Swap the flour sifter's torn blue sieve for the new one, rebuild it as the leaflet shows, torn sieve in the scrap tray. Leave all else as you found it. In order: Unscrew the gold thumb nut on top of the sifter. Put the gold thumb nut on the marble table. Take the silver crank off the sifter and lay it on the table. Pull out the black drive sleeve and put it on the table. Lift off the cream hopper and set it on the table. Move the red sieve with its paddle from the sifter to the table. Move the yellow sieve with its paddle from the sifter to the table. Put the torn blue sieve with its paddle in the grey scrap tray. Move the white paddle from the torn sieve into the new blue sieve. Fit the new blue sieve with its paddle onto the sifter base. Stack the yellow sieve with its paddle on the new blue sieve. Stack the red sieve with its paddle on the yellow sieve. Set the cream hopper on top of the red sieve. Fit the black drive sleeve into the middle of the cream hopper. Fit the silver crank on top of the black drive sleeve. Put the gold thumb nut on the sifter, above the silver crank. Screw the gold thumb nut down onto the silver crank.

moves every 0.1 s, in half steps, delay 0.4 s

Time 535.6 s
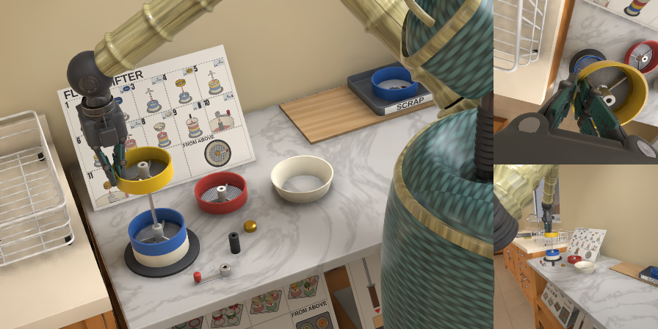C535 R408739591500600500593500537008e514626592

R501572497e474532504
R501564497
R502546499
R502530499
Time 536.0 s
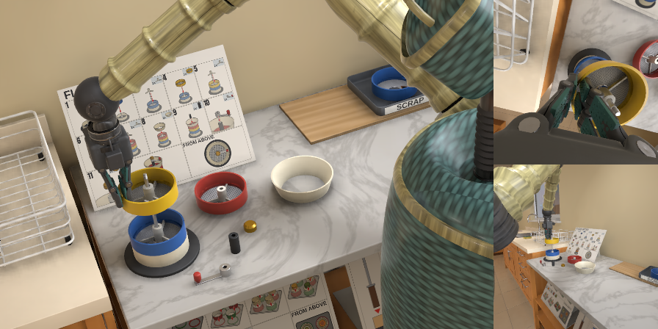C535 R408755592500600500593500536008e508634595

R502520499
R500516500
R500510500
hold
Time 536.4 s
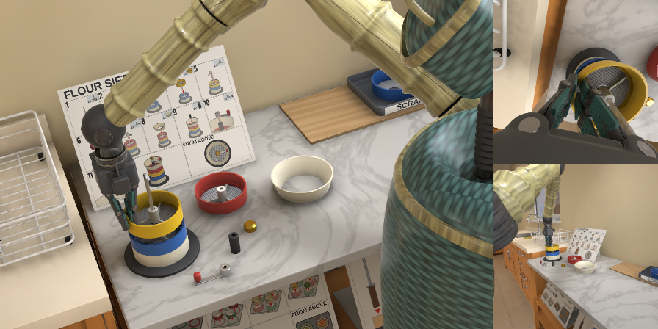C535 R408768592500600500593500536008e504639595

hold
R500500500500500500522
R500500500
hold
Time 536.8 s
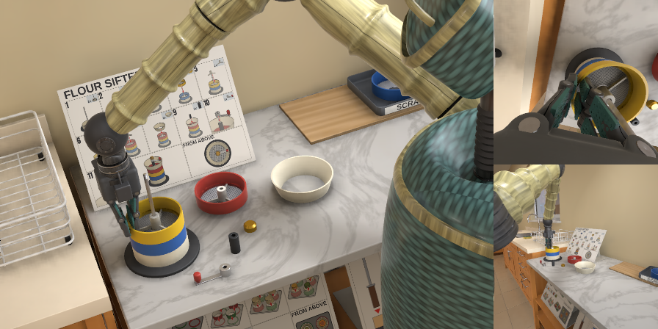C535 R408771592500600500593500536008e503640595

hold
R500496500
R500480500
R499458498
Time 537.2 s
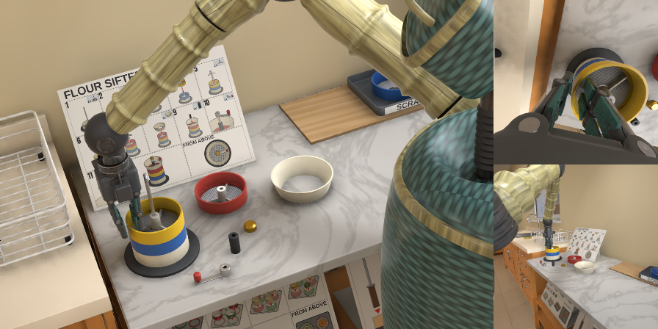C535 R408771592500600500593500536030e503640595

R501430497e525468500
R502410499e534460501
R500400500e537458496
R500396500e535458492
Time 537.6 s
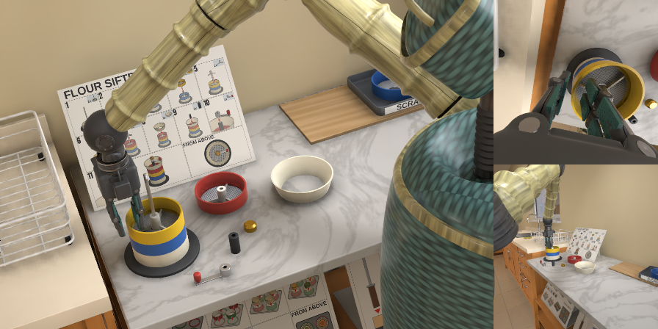C535 R408767592500600500593500536030e505638594

R504404507e537462496
R515416520e539466504
R537452547e546476523
R555488570e552486542
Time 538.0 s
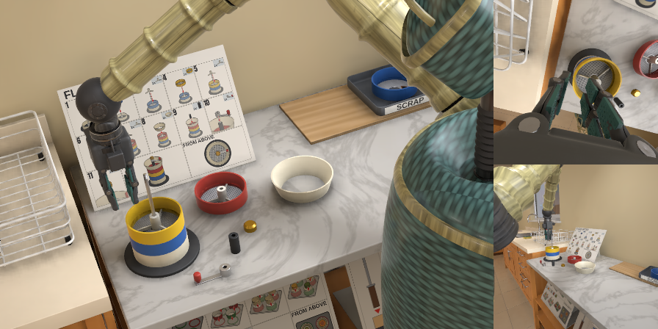C535 R409746592500600500593500537030e513628594

R563520580e546498550
R560538577e539506548
R549556564e523516543
R544572555e511524540
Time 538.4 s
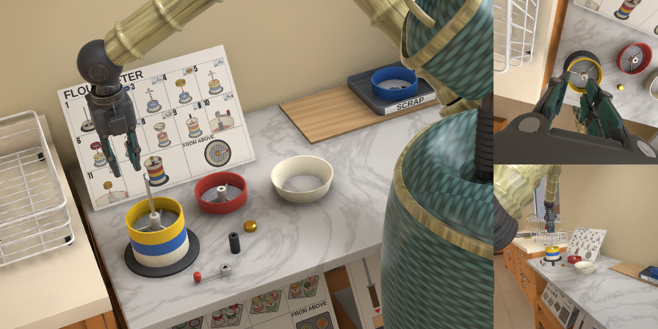C535 R416734601500600500593500537030e523623598

R541582552e504528537
R540586550e502532537
R540584550e502534537
R539580548e503534535
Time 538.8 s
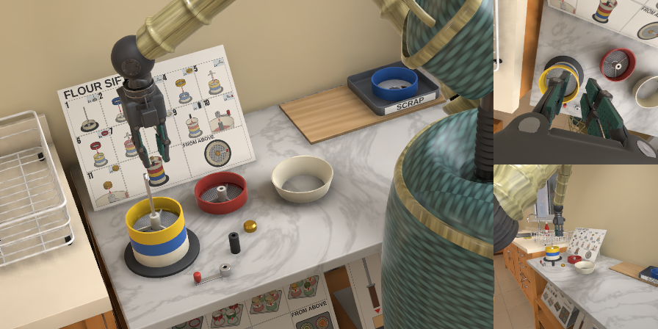C535 R427746616500600500593500537030e529626608

R539578546e503534533
R535574541e499534530
R523558530e496528520
R513542515e494522513
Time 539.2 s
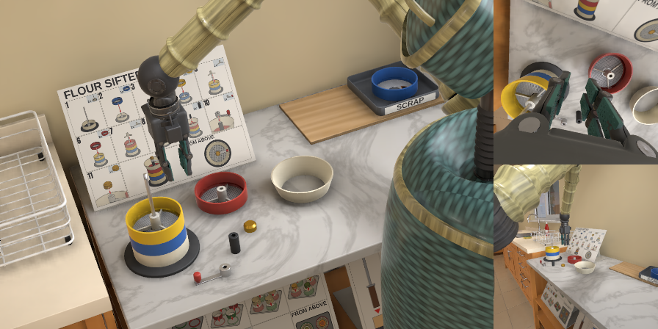C535 R436765627500600500593500536030e530633617

R504518505
R502504499
hold
hold
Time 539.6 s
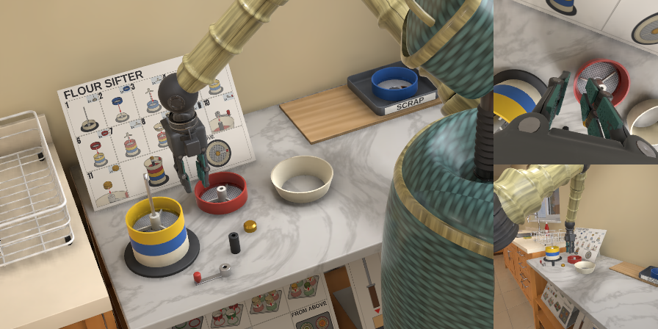C535 R442779634500600500593500536030e529640622

R497512499
R497524499
R499532498
R499534498
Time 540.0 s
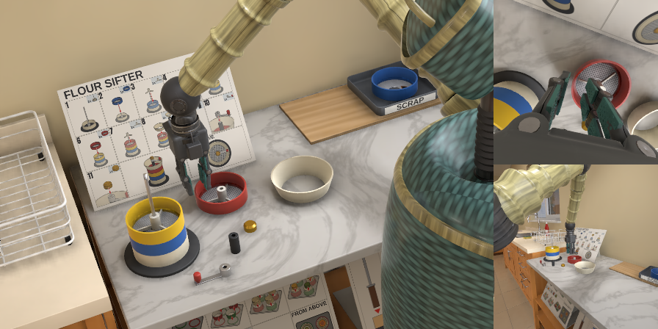C535 R442779634500600500593500536030e529640622

R499530498
R499524498
R500514500
hold
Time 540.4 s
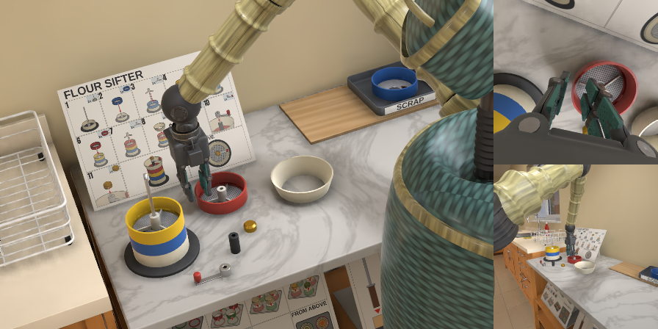C535 R442786634500600500593500536030e526643622

R502498499
R502498499500500500470
hold
hold
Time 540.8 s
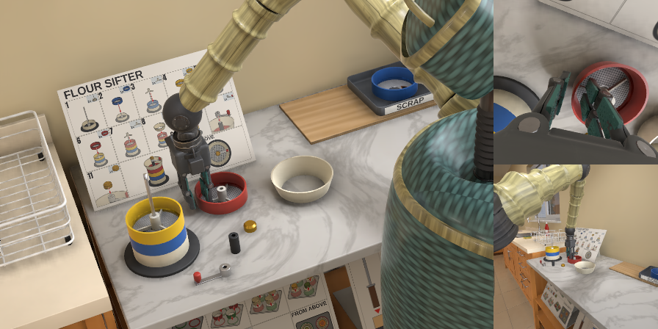C535 R442789634500600500593500536030e524645622

hold
hold
hold
R499496498
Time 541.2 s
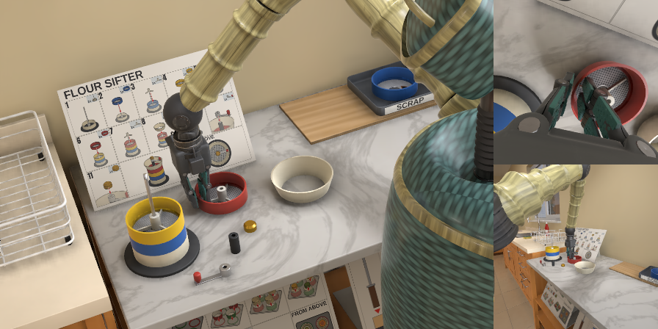C535 R442789634500600500593500536009e524645622

R499480498
R497458497e516480499
R489432487e520468491
R481416475e518458479
R473408465e511454471
R470408460e508456468
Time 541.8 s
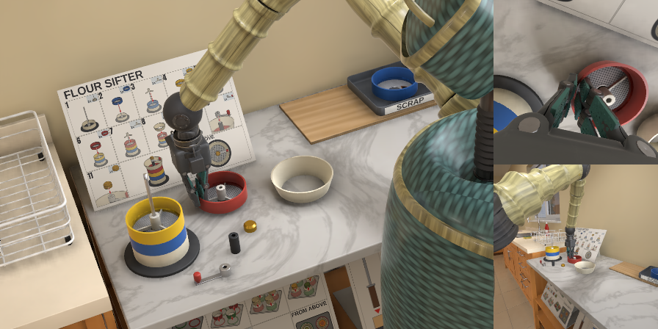C535 R442787633500600500593500536008e526643622

R467408458e506460466
R467410458e504464467
R464410455e501466466
R463412453e499468465
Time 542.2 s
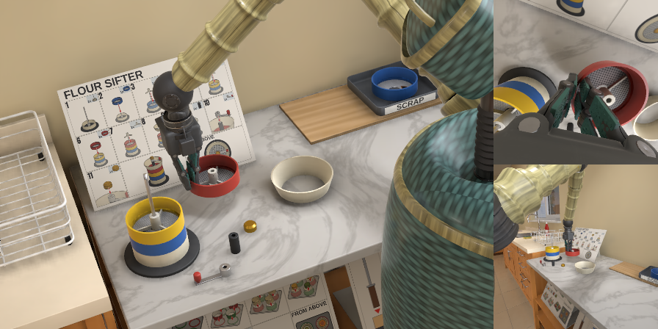C535 R437768628500600500593500536008e529633616

R463412451e499470465
R462418449e492474465
R453432442e480482460
R446450432e466492455
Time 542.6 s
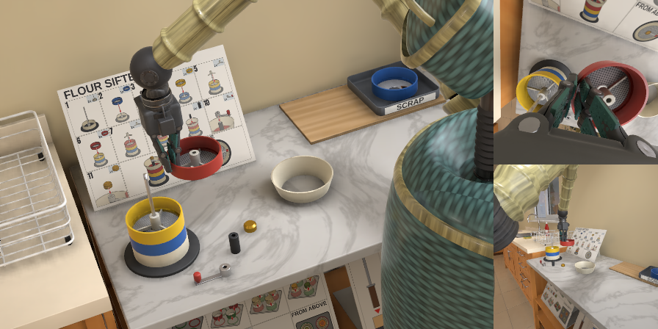C535 R430748618500600500593500537008e530625609

R441476425e455504454
R442496429e451510460
R456508445e458512470
R471508465
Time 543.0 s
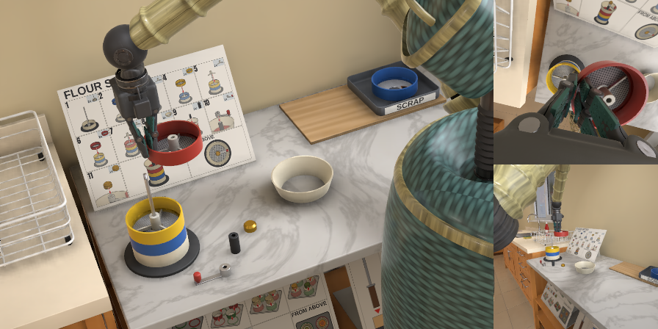C535 R420732606500600500593500537008e526621599

R488504483
hold
hold
hold
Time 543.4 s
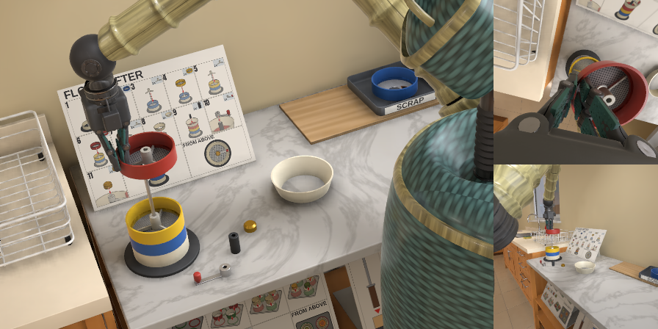C535 R409731593500600500593499537008e517623592

R500512500
R499522498
R499524498
R500520500
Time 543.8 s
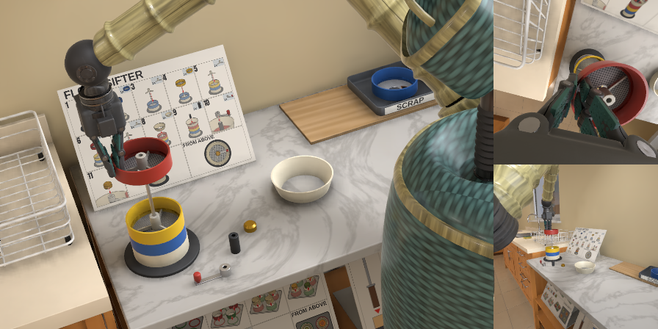C535 R408731592500600500593500537008e517623592

R502512499
hold
hold
hold
